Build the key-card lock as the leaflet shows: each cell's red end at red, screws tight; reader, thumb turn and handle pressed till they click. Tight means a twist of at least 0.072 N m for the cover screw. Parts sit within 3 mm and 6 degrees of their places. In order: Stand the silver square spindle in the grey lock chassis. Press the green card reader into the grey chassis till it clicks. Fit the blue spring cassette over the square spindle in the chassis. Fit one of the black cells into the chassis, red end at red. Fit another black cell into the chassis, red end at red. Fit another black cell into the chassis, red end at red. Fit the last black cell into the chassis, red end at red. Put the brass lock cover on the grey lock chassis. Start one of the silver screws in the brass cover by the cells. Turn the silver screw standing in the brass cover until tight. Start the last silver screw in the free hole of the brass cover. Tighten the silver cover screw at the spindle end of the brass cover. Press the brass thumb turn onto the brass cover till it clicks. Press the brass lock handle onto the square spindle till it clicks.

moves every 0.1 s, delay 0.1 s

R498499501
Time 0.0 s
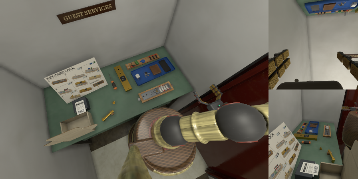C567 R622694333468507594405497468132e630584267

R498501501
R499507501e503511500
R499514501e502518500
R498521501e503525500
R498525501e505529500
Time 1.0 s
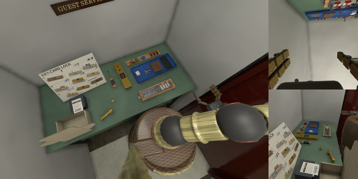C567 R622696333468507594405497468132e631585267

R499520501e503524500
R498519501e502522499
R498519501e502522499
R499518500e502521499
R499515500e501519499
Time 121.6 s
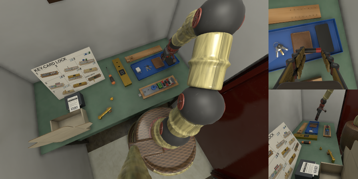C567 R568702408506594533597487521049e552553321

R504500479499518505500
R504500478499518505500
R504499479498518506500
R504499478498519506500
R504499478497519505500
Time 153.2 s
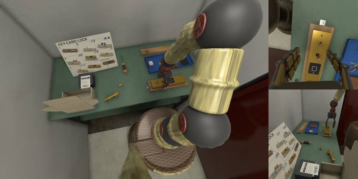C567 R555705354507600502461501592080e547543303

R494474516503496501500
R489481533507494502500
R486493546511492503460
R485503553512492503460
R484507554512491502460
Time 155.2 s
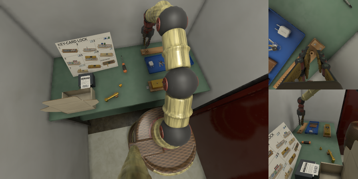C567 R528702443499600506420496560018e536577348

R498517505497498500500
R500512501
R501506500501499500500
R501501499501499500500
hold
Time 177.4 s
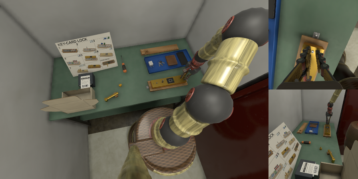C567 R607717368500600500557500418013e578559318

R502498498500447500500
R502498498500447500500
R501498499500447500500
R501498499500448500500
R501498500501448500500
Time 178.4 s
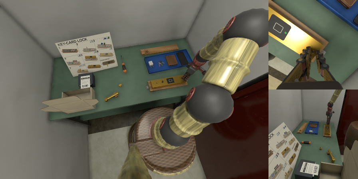C567 R609717368500600500559501581013e579560318

R500498501501448500500
R500498501501450499500
R499499501500453499500
R499499501500459500500
R499499501500463500500
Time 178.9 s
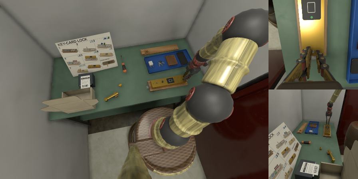C567 R609717369500600500482500598013e579560319

R500499500500465500500
R499499500500468500500
R499498500500480500500
R498498499501492500500
hold
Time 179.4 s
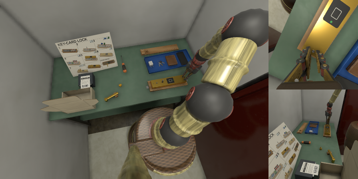C567 R609718370500600499431501572013e579561319

hold
R500498499500500500487
hold
hold
hold
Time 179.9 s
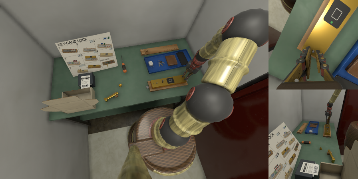C567 R609718370500600500430500572013e579560319

hold
hold
hold
hold
R499498498500503500500
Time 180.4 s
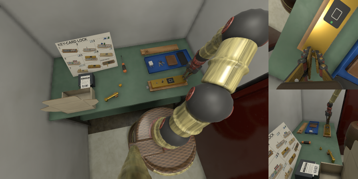C567 R609718370500600500430500572008e579560319

R500498498500515500500
R500498497500528500500
R500498497500535500500
R500498497499537500500
R500498497499537500500
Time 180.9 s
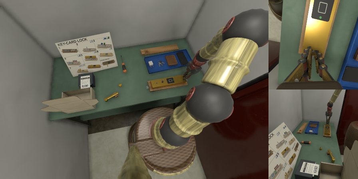C567 R609718370500600500465500594007e579560319

R500498497500536500500
R499498497500536500500
R499498497500536500500
R499498497500536500500
R499498497500536500500
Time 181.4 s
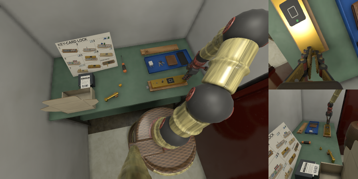C567 R609718369500600500529500596007e579560318

R499498497500535500500
R498498497500535500500
R498498497500536500500
R498499497500536500500
R498499498500536500500
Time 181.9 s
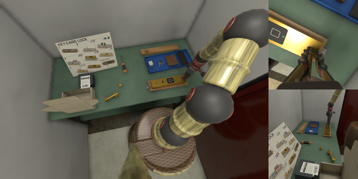C567 R609718368500600500577500564007e579560318

R498499498500536500500
R498499498500536500500
R498499498500536500500
R498499498500535500500
R498499498500535500500
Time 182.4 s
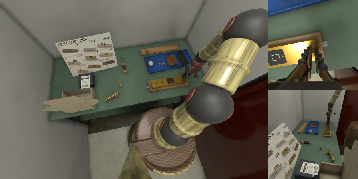C567 R608718367500600500600500497007e579559318

R498499499500536501500
R498499499500536501500
R498499499500536500500
R498499499500536500500
R498499499500536500500
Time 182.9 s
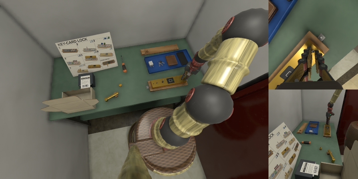C567 R607718368500600500578500437007e578559318

R498499499500536500500
R499499499500536500500
R499499499500536500500
R499499500500536500500
R499499500500536500500
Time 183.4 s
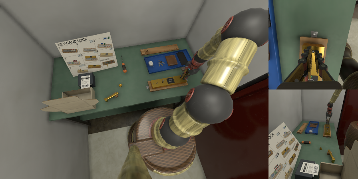C567 R606718368500600500524500403007e578559318

R499499500500536500500
R500499500500536500500
R500499500500535500500
R500499499500535500500
R500499499500536500500
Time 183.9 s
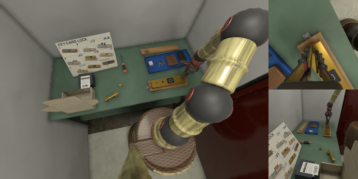C567 R606718370500600500461500408007e578560319

R500499499500536500500
R500499499500536500500
R500499499499536500500
R501499499499536500500
R501499499500535500500
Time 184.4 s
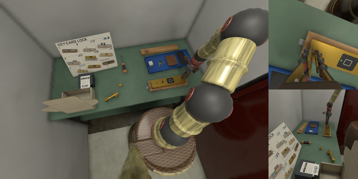C567 R607718370500600500416500446007e578560319

R501499499500536500500
R501499498500536500500
R501499498500536500500
R501499498500533500500
R500499498499521500500
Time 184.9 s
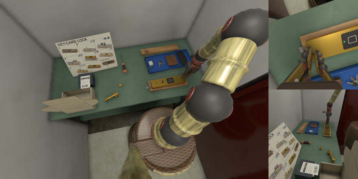C567 R608718371500600500401500514007e578560319

R499499498499508500500
hold
hold
R499499498500500500510
R499499498500500500506
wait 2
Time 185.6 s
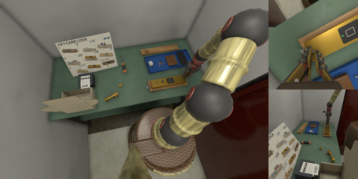C567 R608718371500600500404500527007e579561319

hold
R499499499
R499499499500492500500
R498499499500480500500
R497499499500471500500
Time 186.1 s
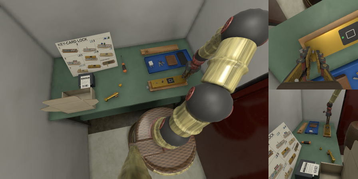C567 R608718370500600499402500519013e579561320

R497499499501468500500
R498498498501467500500
R498498497500466500500
R498498498500461500500
R498498498501454500500
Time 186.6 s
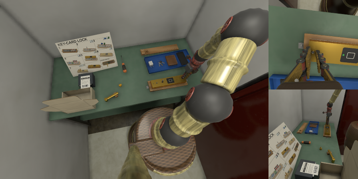C567 R607718370500600499408500461013e578560319

R498498497501450500500
R499498497500448500500
R499498497500447500500
R499498497500447500500
R499498497500448500500
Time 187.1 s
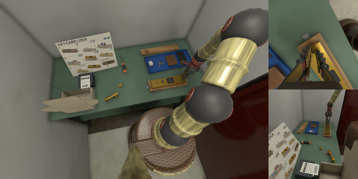C567 R607718369500600500475500403013e578560319

R500498497500448500500
R500498497500447500500
R501498497500447500500
R501498497501447500500
R501498498501448500500
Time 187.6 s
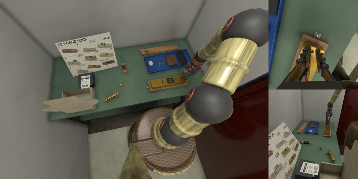C567 R607717368500600499565500424013e578560318

R501498498500448500500
R501498499500447500500
R501499499500447500500
R502499499500447500500
R501498499500447499500
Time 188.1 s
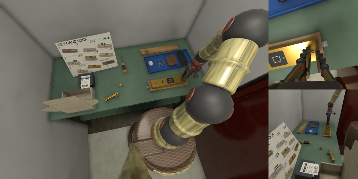C567 R608718368500600500600500508013e579560318

R501498500501448500500
R500498501501448500500
R501498501500447500500
R500498501500447499500
R500498501500448500500
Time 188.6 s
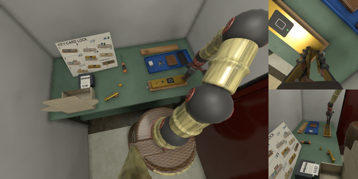C567 R609717368500600499551501586013e579560318

R499499501500449500500
R500499501501451500500
R499499501501456500500
R499498500500461500500
R499499501500464500500
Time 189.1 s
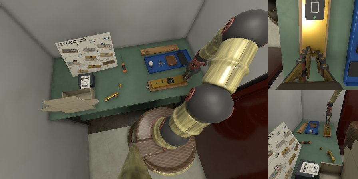C567 R609718370500600500467500595013e579560319

R499499501500465500500
R499499500500473500500
R499499499500487500500
hold
R499499498500500500500
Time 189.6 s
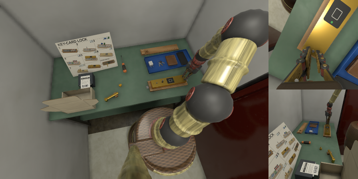C567 R609718370500600499430500572013e579561319

hold
R499499498500500500487
hold
hold
R499499499
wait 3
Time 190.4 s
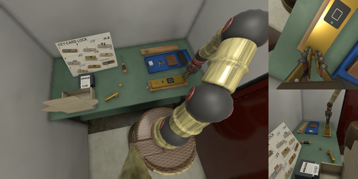C567 R609718370500600499430500572008e579561319

hold
hold
hold
R500498499501508500500
R500498498501521500500
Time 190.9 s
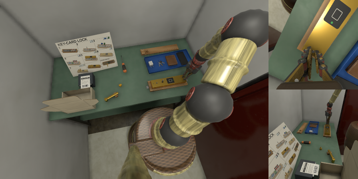C567 R609718370500600499430500572007e579561319

R500498498500532500500
R501498497500535500500
R500498497500536500500
R500498497500536499500
R500498497499536499500
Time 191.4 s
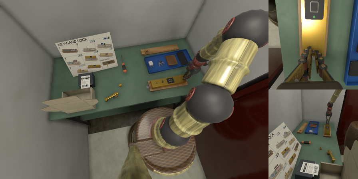C567 R609718369500600500482500598007e579561318

R500498497500536500500
R500499497500536500500
R500498497500536500500
R500498497500536500500
R499498497500536500500
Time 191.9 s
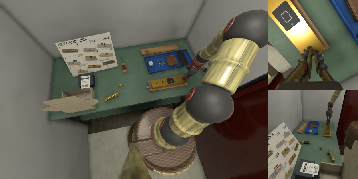C567 R609718368500600500540500592007e580560318

R499498497500536500500
R499499497500535500500
R499499497499535500500
R499499497499536500500
R498499497500536500500
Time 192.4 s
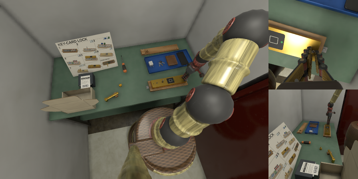C567 R609718368500600500590500543007e580560318

R498498497500536500500
R498498498500536500500
R498498498500536500500
R498498498500536500500
R498498498500536500500
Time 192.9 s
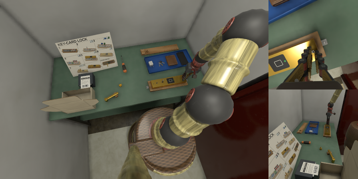C567 R608718367500600500598500480007e579560317

R498498498500536500500
R498498498500536500500
R498498499500536500500
R498498499500536500500
R498498499500536500500
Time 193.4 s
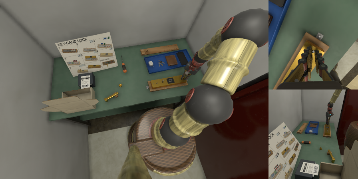C567 R607718368500600500566499425007e578560318

R498498499500536500500
R499498499500536500500
R499498499500537500500
R499498499500537500500
R499498500500537500500
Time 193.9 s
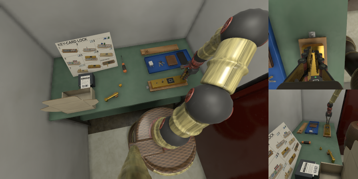C567 R606718369500600499507499400007e578560318

R499498500500537500500
R499498500500536500500
R500498500500536500500
R500498500500536500500
R500498500500536500500
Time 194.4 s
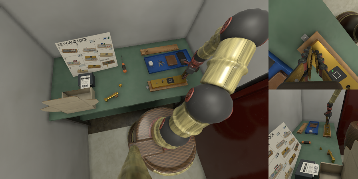C567 R606718370500600500444500417007e578560319

R500499500500536500500
R500499500500536500500
R500499499500536500500
R501499499500536500500
R501498499500536500500
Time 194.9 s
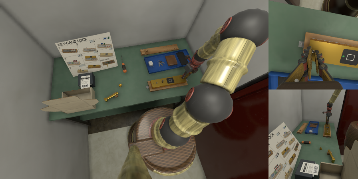C567 R607718371500600500405500467007e578561319

R501498499500536500500
R501498499500536500500
R501498499500529500500
R500498499500515500500
hold
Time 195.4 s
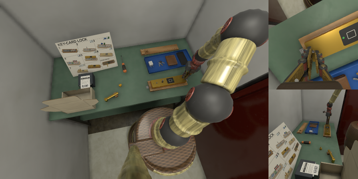C567 R608718371500600500403500524007e578561319

hold
R499498499500500500510
R499498499500500500506
hold
hold
R499499499
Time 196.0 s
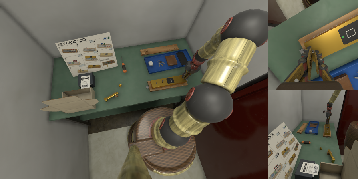C567 R608718371500600500403500525008e578561319

hold
R499499499500498500500
R499499499500487500500
R498499498500474500500
R497499497500469500500
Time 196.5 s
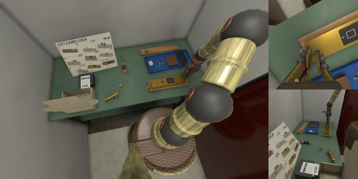C567 R608718371500600500402500518013e578561319

R497499496500468500500
R497498496500466500500
R498498497500463500500
R498498498500457500500
R498498498500452500500
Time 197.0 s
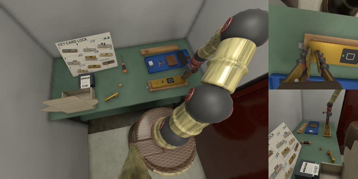C567 R607718370500600500409500459013e578560319

R498498498500449500500
R499498497500448500500
R499498497500447500500
R499498497500447501500
R500498497500448501500
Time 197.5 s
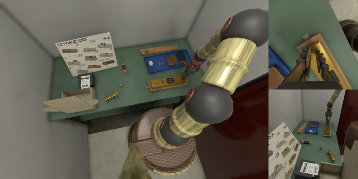C567 R607718369501600499477500403013e578560318

R501499497501448500500
R501499497501447500500
R500498497500447500500
R501498498500448500500
R501498498500448500500
